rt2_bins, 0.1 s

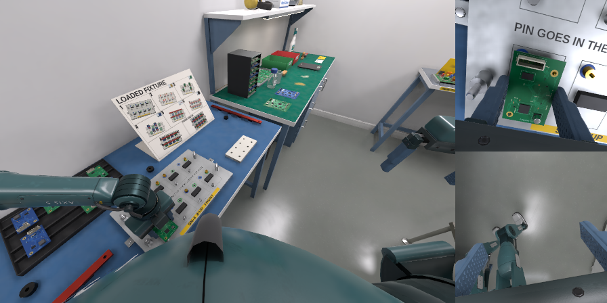R 266 -446 269, 0 0 -100, -39 -92 1, 110. L 295 178 34, 0 0 -100, 77 -64 0, 51. Base. Camera 110 -8 536, 70 -7 -72, -10 -99 0

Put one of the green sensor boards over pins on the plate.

0 128 128 128 128 128 128 0 128 128 128 128 128 128 159 128 128 128
